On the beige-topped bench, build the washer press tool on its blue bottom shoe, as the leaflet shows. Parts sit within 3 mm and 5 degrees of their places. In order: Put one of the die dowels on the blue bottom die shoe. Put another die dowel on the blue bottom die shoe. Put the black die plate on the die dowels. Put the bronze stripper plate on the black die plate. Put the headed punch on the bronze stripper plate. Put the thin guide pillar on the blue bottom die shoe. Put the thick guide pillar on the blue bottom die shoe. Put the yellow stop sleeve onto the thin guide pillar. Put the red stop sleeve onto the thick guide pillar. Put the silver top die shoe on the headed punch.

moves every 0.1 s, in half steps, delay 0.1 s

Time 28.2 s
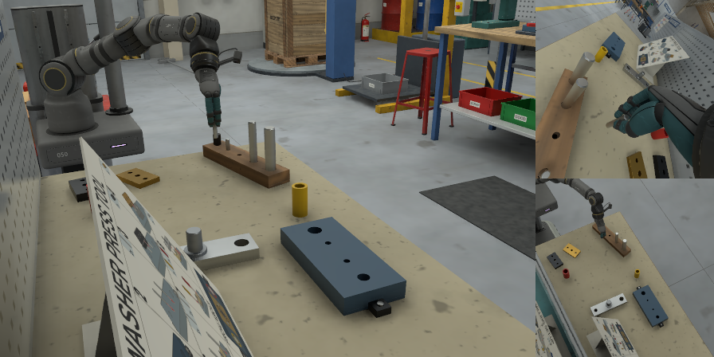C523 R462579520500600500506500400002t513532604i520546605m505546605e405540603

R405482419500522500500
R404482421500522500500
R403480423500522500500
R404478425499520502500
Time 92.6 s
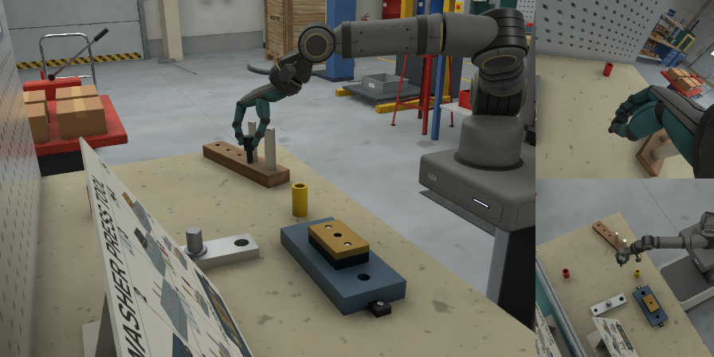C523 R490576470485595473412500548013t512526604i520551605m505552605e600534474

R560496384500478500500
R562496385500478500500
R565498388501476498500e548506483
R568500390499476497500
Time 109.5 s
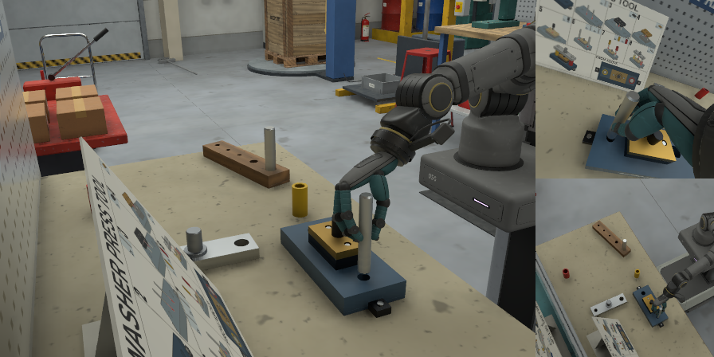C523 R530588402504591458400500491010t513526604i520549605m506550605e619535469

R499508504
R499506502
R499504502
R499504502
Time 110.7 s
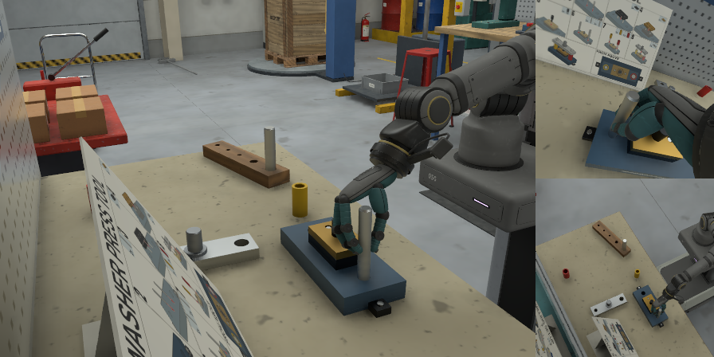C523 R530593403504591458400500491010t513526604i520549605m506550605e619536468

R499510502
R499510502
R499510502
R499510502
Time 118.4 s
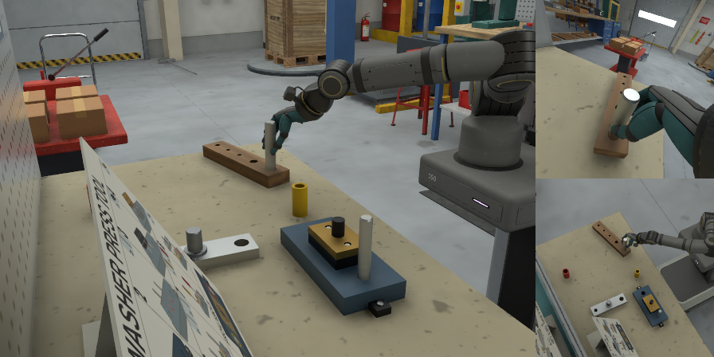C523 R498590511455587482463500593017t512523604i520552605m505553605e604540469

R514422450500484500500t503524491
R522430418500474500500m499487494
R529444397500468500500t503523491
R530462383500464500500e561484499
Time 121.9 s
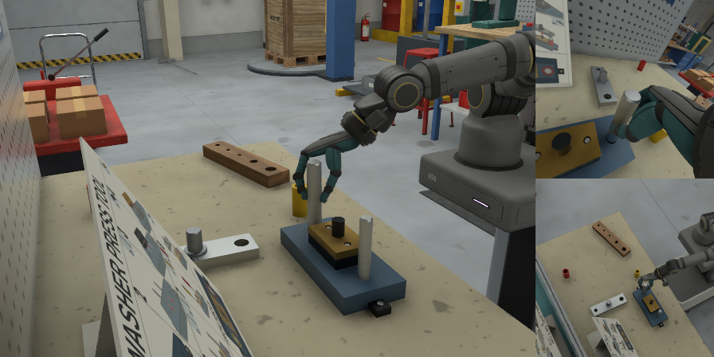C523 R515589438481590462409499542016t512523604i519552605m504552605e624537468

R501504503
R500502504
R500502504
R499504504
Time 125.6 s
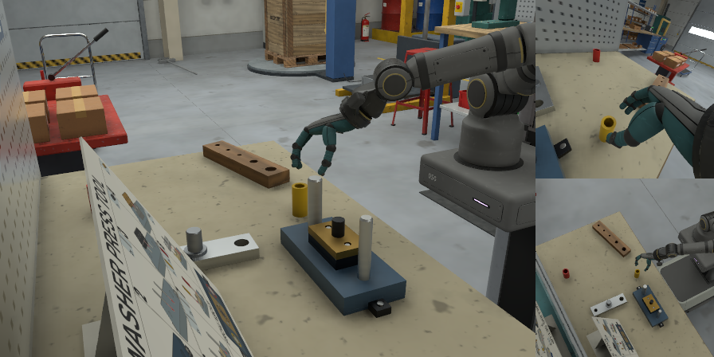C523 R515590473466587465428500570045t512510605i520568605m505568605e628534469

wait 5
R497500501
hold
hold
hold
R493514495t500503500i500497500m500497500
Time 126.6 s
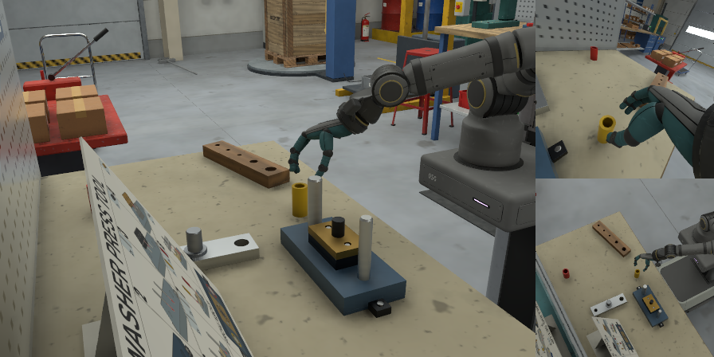C523 R515591473466588466429500570045t512511605i520568605m505568605e627534469

R489526491t501504500i500498500m500498500
R486536488t501512498i500494499m500495499
R486534488t500502500i500499500m500499500
R487530490t500499500e485518490
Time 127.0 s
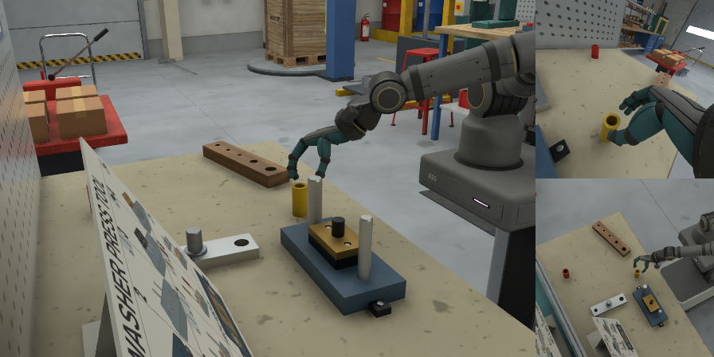C523 R513596471466588466429500570034t513518604i520564605m505564605e625537468

R489524491e489516491
R493516497e491510494
Re496504499
hold
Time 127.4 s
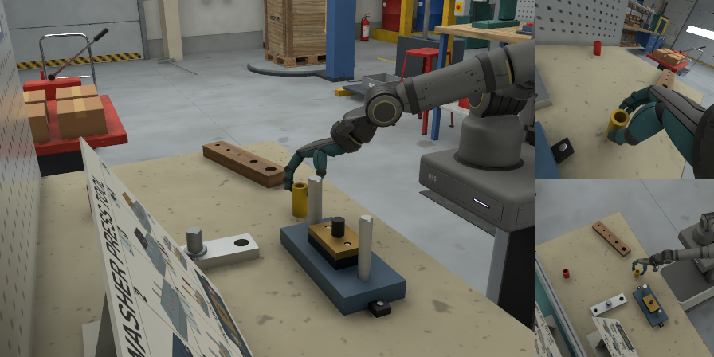C523 R511600469466588466429500570037t513515604i520565605m505565605e623539466

hold
hold
Rt500503500i500497500m500498500
Rt500505500i500495500m500495500
Ri500495500
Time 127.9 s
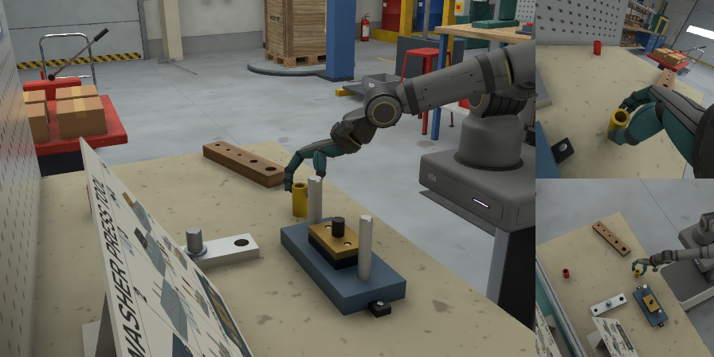C523 R511600469466588466429500570033t513517604i520562605m505563605e623539466

Rt500504500i500495500m500495500
Rt500504500i500495500m500495500
Rt500499500i500495500m500495500
Rt500500499i500499500m501500500
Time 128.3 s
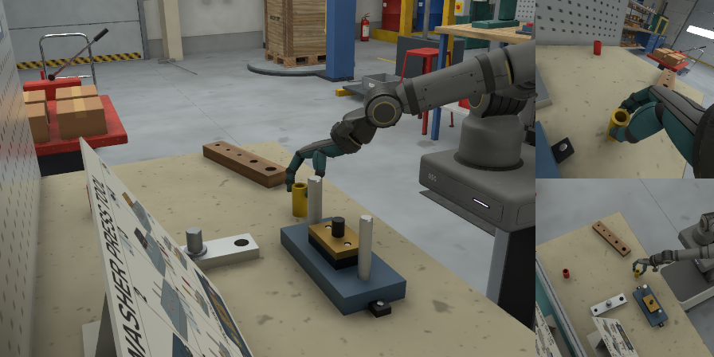C523 R511600470466588466429500570027t513518605i520557606m505557605e623539466

Rt500507499i500497499m500498499
Rt501515497i499495498m500496498
Rt501518496i499493498m499493498
R499496502
R502476501i499491498m500492498
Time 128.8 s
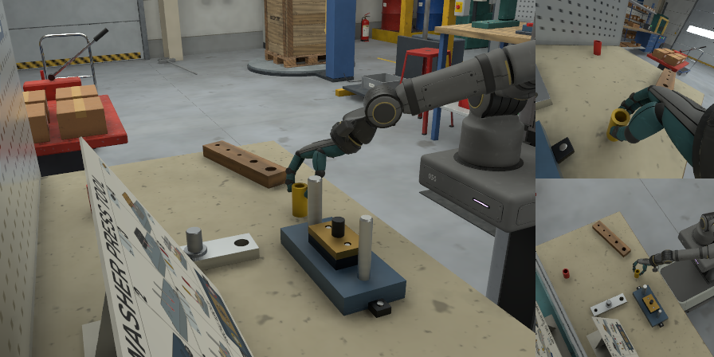C523 R511600469466588466429500570024t513521604i520557605m505557605e623539467

R508454497500498500500t502516496
R526432483498492499500m500492497
R548422466498484499500
R566420444500478500500
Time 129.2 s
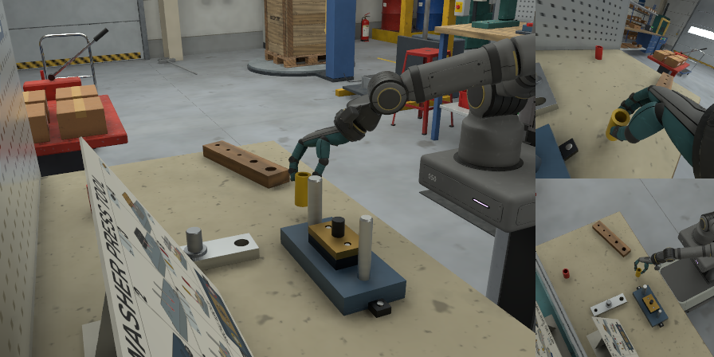C523 R515590467468587464426500567024t513521604i520557605m505557605e629535469

R572424430500474500500
R567430415500470500500e565490522
R560436405500468500500e550492520
R549438395500468500500
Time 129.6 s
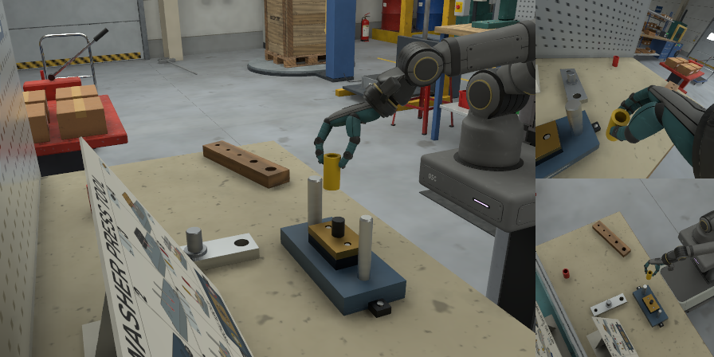C523 R528578453474587459416500554024t513521604i520557605m505557605e640532473

R539440388500468500500
R526442383498468499500
R515446383498470499500
R504450379498470499500
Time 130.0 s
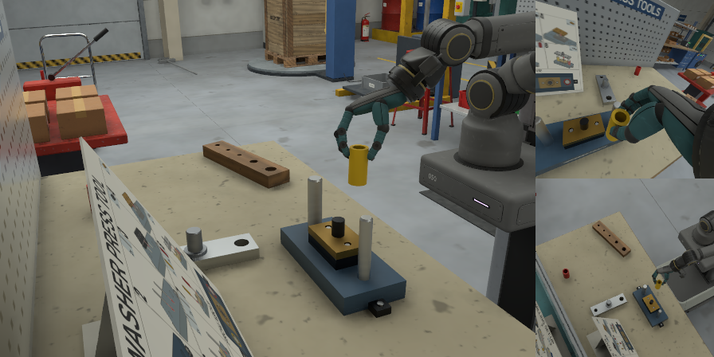C523 R534568432482587455407500537024t513520604i520557605m505557605e640531474

R495454377498470499500
R484464379498472499500
R478476388497474501500
R477498413497480501500
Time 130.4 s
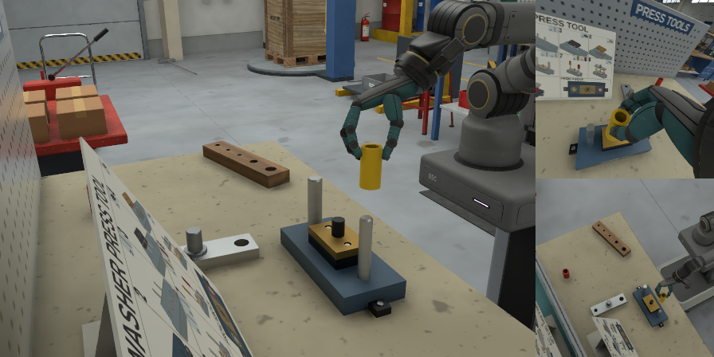C523 R533562411490588453402500521024t513520604i520557605m505557605e630532471

R481516441
R487520469498494499500
hold
hold
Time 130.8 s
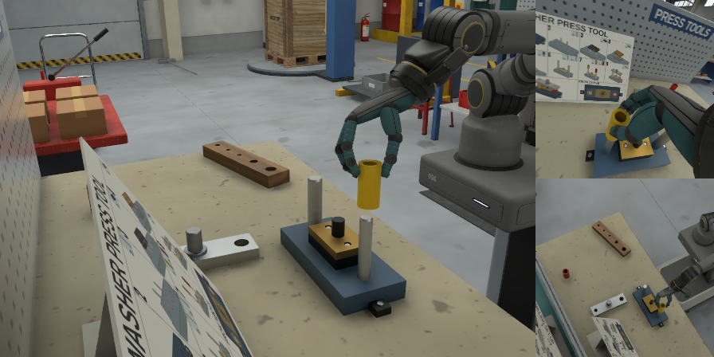C523 R531564402493587452401500515024t513520604i520557605m505557605e624535469

hold
hold
R499506502504500501500
R499512502506500500500
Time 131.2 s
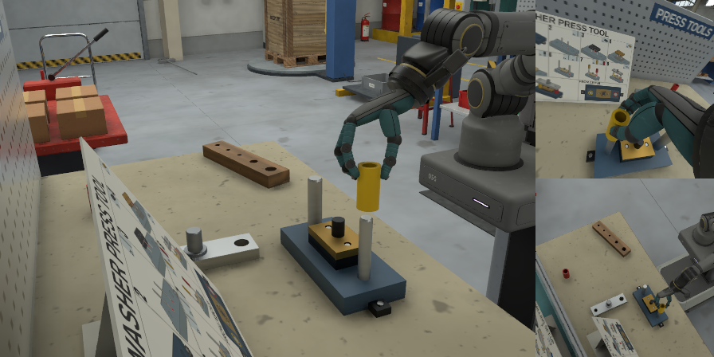C523 R530565403493587452401500515024t513520604i520557605m505557605e624535469

R499518502506500500500
R499518504504500500500e503514493
R499518504
R499518502
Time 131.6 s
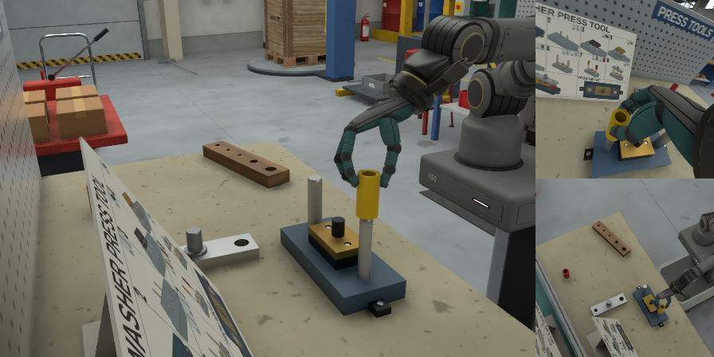C523 R530568403493589455401499515024t513520604i520557605m505557605e624537467

R499526502
R499538502
R499552502
R499562502
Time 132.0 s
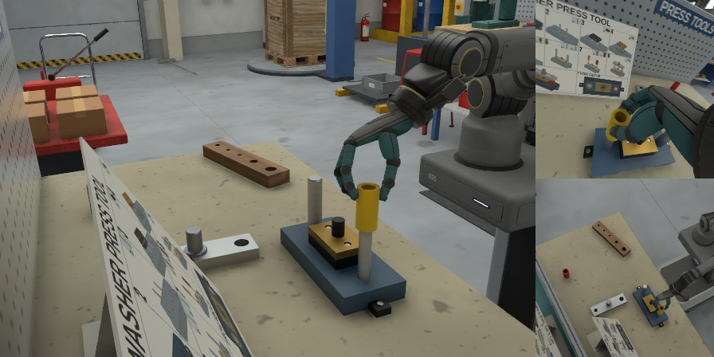C523 R530575403493589455401499515024t513520604i520557605m505557605e625539467

R499568502
R499570502
R499562502
R499552502
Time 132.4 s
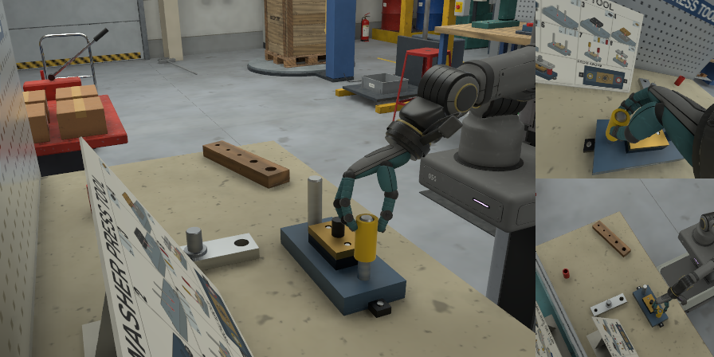C523 R530587403493589455401499515024t513520604i520557605m505557605e626542465

R499538502
R499526502
hold
R499504502t503517496
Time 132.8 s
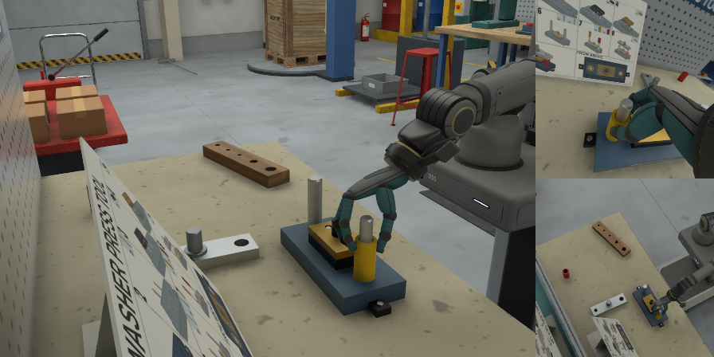C523 R530592402493589455401499515024t513520604i520557605m505557605e626543464

hold
hold
R499502502t501508498i499496499m500497499
Rt499500500i500499500m500500501
Rt499499500i500501500m500501500
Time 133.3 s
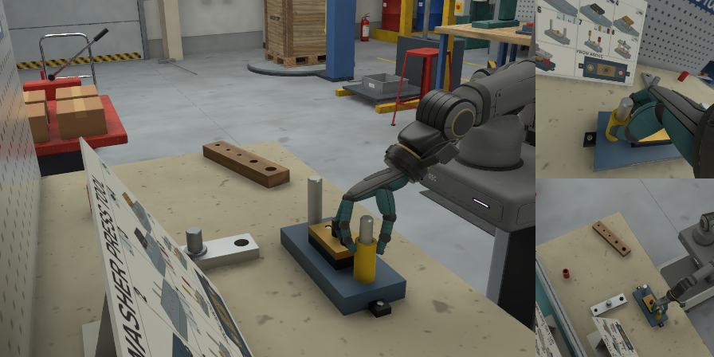C523 R530593403493589455401499515026t513519605i520558606m505558606e626543464

R499496502t500499500i500502500m500502500
R501484509t500498500i500502500
R501464518t500497500i500503500m500503500e510486506
R500448528t500492500i500508500m500508500
R493436534500502500500t500489500i500511500m500511500
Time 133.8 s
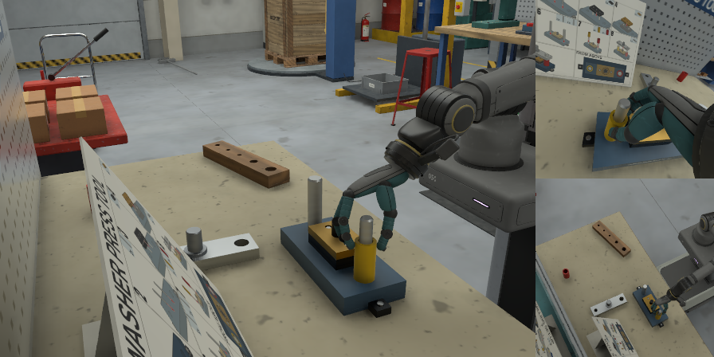C523 R531589404493589455401499515031t513517605i520561606m505560605e627541465

R476430549498508499500t500492500m500509500
R455426564497512501500
R436436580497518501500
R422448587496520500500m500501500
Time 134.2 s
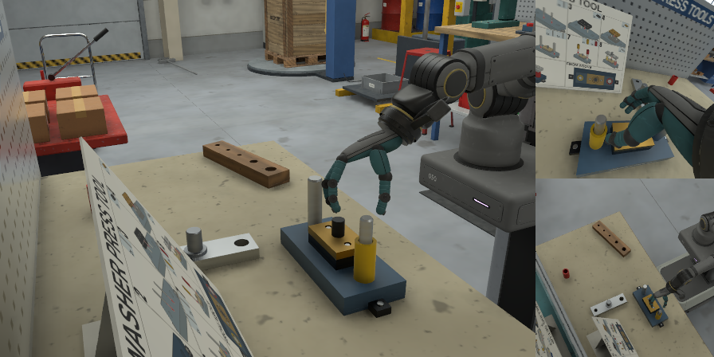C523 R526577413490588454402499519050t513508605i520571606m505570605e625535469

R413462592496524500500
R410474595496524500500e451496504
R411484598496526500500
R411492598497526501500
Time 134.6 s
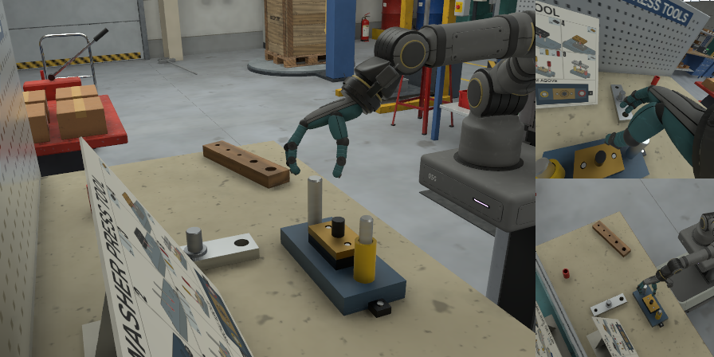C523 R511571428484587454406500533051t513508605i520571606m505571605e617533470

R412498600495526502500
R414504601497524503500
R416510602495524502500
R419514603497524503500e440516510
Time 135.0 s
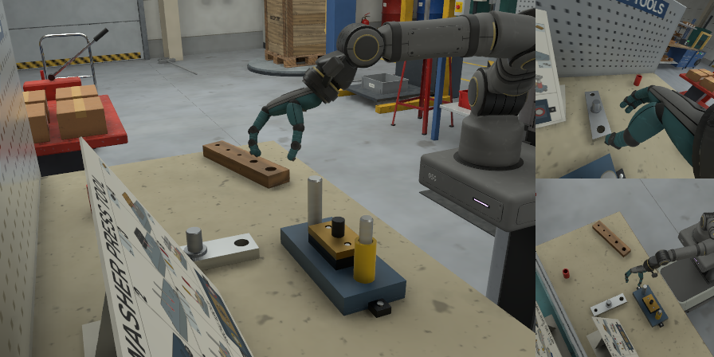C523 R496571445476586455412500547051t513508605i520571606m505571605e607534472

R421518604497526503500
R427522602497524503500
R436522595497522503500
R448520580497518503500
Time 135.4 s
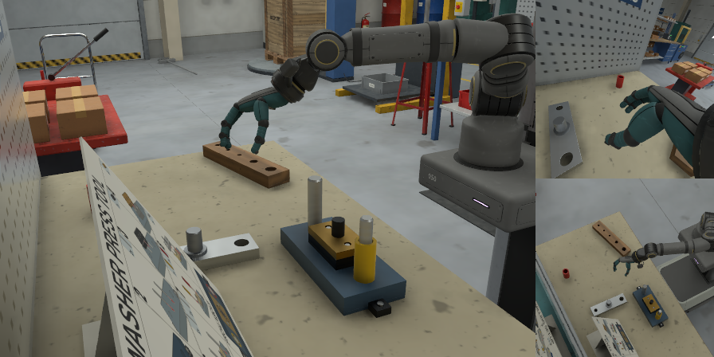C523 R482574463469585457419500559051t513508605i520571606m505571605e596537474

R468512552
hold
hold
R499498502
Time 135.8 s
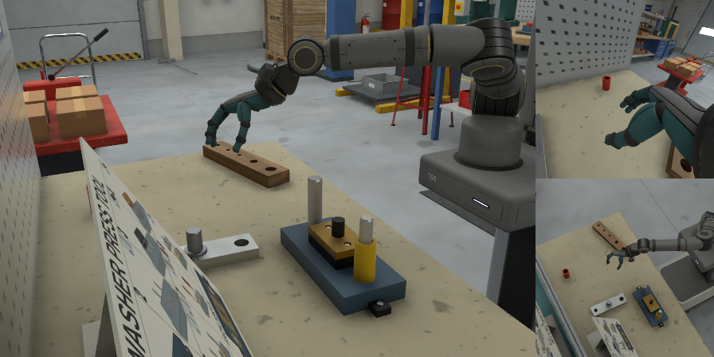C523 R476576472465584458423500564051t513508605i520571606m505571605e593537476

hold
B501500500
R499500502 B508500500
B521499500
B537498500
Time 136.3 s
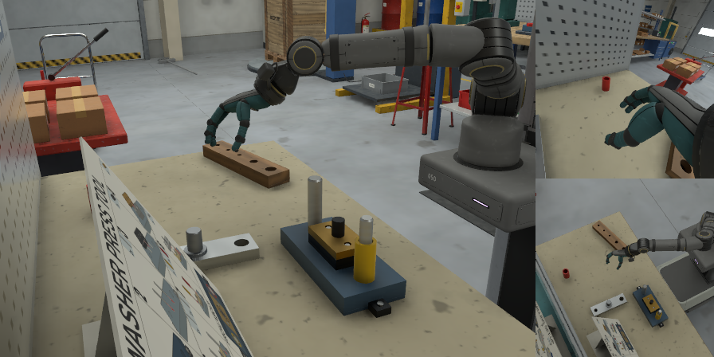C523 R475575471465584458423500564051t513508605i520571606m505571605e589537474

B550497500
B558497500
B561497500
B559498500
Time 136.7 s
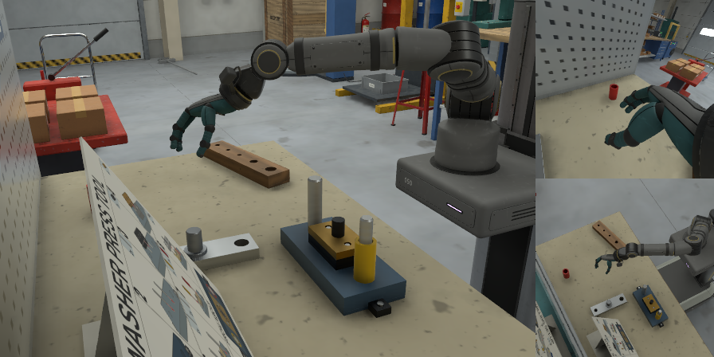C523 R455576464465584458423500564051t513508605i520571606m505571605e568538467

B552498500
B541498500
B527499501
hold
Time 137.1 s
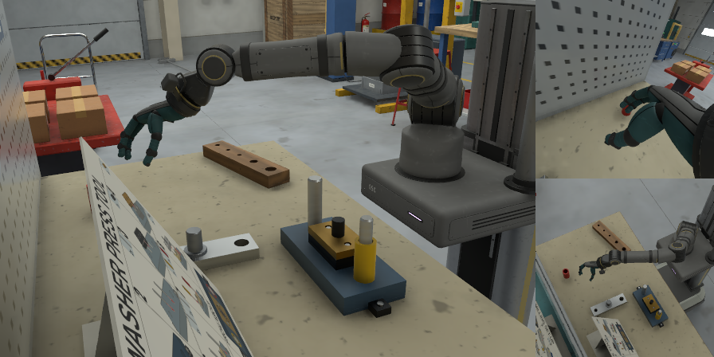C523 R435577457465584458423500564051t513508605i520571606m505571605e552537461

hold
hold
hold
hold
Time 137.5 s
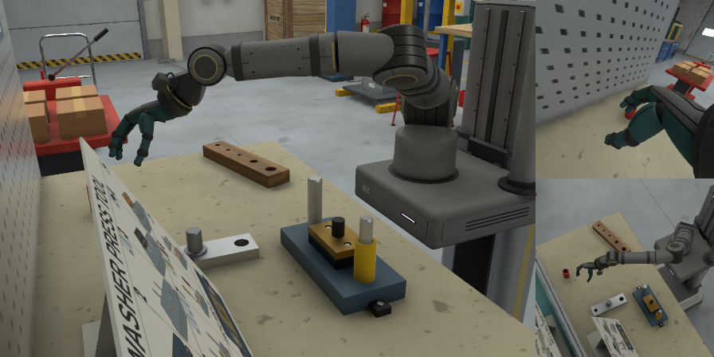C523 R435576457465584458423500564051t513508605i520571606m505571605e551538461

hold
R498500504
R487508516500502500500
R472516532500504500500
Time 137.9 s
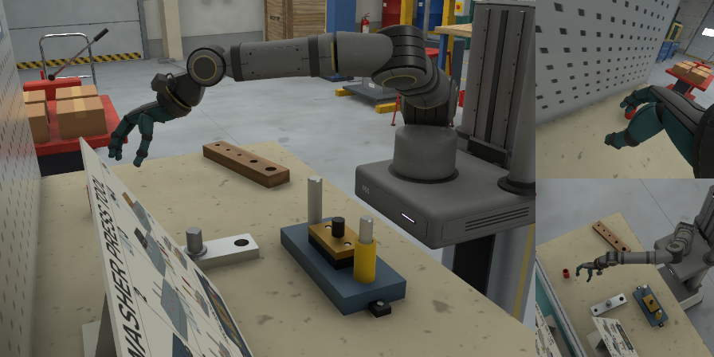C523 R434576457465584458423500564051t513508605i520571606m505571605e551538461

R457522554500506500500
R445526571500508500500
R439526586500508500500
R438530589500508500500
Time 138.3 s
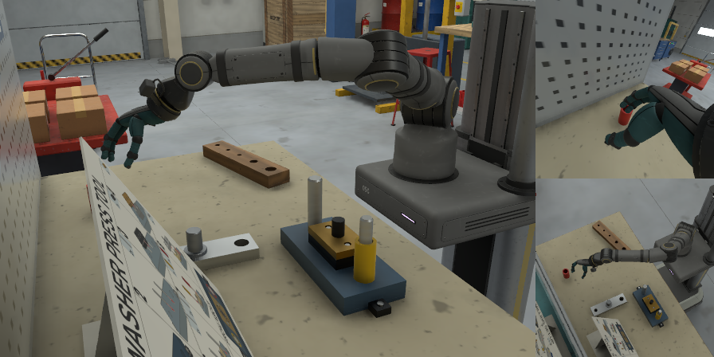C523 R426581468463584460426500567051t513508605i520571606m505571605e542540466

R442536584500508500500
R447542573
R461544549499504502500
R474542526
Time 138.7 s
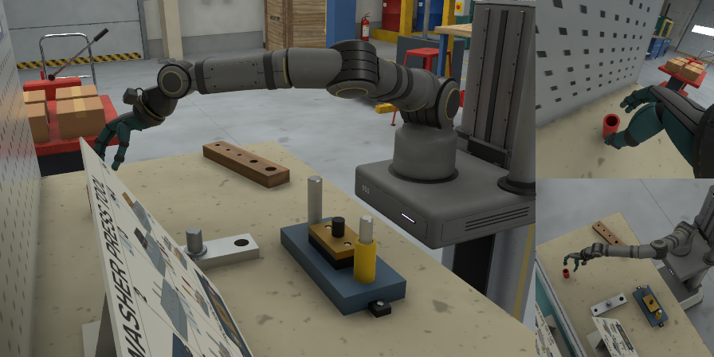C523 R416588481462584462429500570051t513508605i520571606m505571605e532545474

R488528508
R495514502
hold
hold
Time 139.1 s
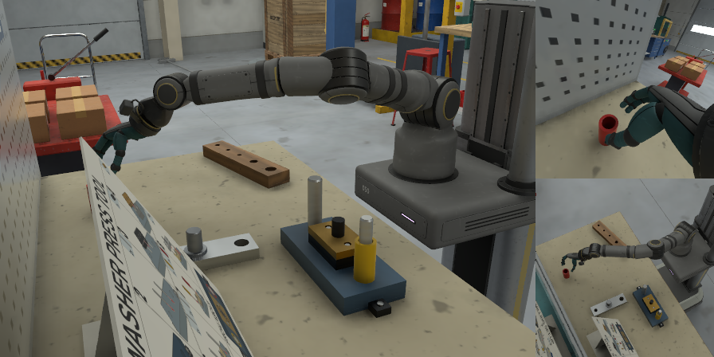C523 R415591482461584461429500570051t513508605i520571606m505571605e531547474

hold
R494514498e494516498
R489526495t500504500i499498500m500497500e488526502
R486536492499500497500t500501500i500499500m500498500e488534504
R486534488t500502500i500499500e486530507
